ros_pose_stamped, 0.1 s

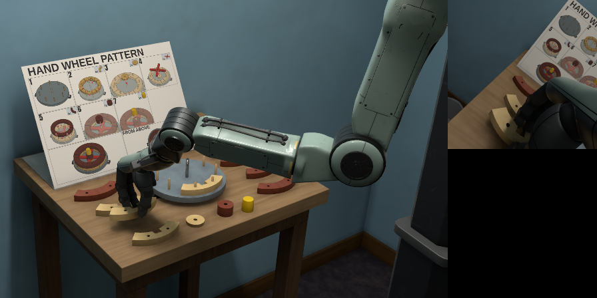R 481 329 51, 0 0 -100, 99 16 0, 23, tips 20 34 148, 30 75 150, 8 76 149, -14 50 71. Base. Camera -702 858 854, 75 -48 -45, -51 -86 6
pose: {position: {x: 0.4810, y: 0.3288, z: 0.0514}, orientation: {x: -0.648, y: -0.762, z: -0.002, w: 0.000}}
gripper: {position: 0.0228}
thumb: {thumb_x: 0.0199, thumb_y: 0.0335, thumb_z: 0.1484}
index: {index_x: 0.0304, index_y: 0.0748, index_z: 0.1500}
middle: {middle_x: 0.0079, middle_y: 0.0761, middle_z: 0.1495}
ring: {ring_x: -0.0135, ring_y: 0.0499, ring_z: 0.0708}
base: {forward: 0.0000, left: 0.0000, turn_left: 0.000}

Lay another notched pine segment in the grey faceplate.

pose: {position: {x: 0.4888, y: 0.3095, z: 0.0861}, orientation: {x: -0.607, y: -0.795, z: -0.002, w: 0.001}}
gripper: {position: 0.0080}
thumb: {thumb_x: 0.0228, thumb_y: 0.0630, thumb_z: 0.1376}
index: {index_x: 0.0282, index_y: 0.0583, index_z: 0.1448}
middle: {middle_x: 0.0071, middle_y: 0.0615, middle_z: 0.1435}
ring: {ring_x: -0.0135, ring_y: 0.0507, ring_z: 0.0682}
base: {forward: 0.0001, left: 0.0000, turn_left: 0.000}
